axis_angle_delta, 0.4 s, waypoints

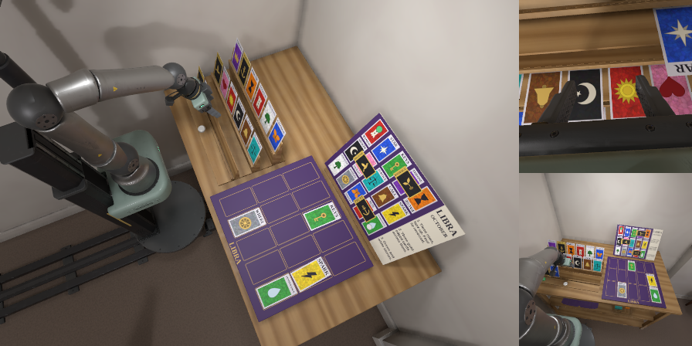R 408 61 956, 43 -2 -90, 2 100 -1, 72. Camera 301 -595 1860, 16 35 -92, 91 -41 0

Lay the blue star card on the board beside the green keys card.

position: -1.8 10.5 -1.6; rotation: 0.03 -1.00 0.01 14.2
